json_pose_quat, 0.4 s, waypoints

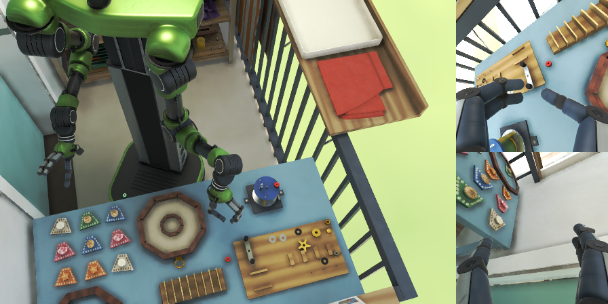R 391 -169 153, 99 7 -15, 16 -26 95, 126, tips 0 -75 146, 12 74 147, -12 74 147. L 372 503 154, 54 47 -70, 10 -86 -50, 24, tips 0 21 130, 12 -20 131, -12 -20 131. Base. Camera 851 584 1674, -44 -9 -89, -27 96 3
{"right": {"position": [0.391, -0.169, 0.153], "rotation": [0.378, 0.586, 0.479, 0.533], "gripper": 0.126, "thumb": [0.000, -0.075, 0.146], "index": [0.012, 0.074, 0.147], "middle": [-0.012, 0.074, 0.147]}, "left": {"position": [0.372, 0.503, 0.154], "rotation": [0.265, -0.921, 0.025, -0.285], "gripper": 0.024, "thumb": [0.000, 0.021, 0.130], "index": [0.012, -0.020, 0.131], "middle": [-0.012, -0.020, 0.131]}, "base": [0.000, 0.000, 0.000]}

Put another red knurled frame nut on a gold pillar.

{"left": {"position": [0.411, 0.477, 0.149], "rotation": [0.361, -0.849, 0.306, -0.235], "gripper": 0.023, "middle": [-0.012, -0.019, 0.131]}}
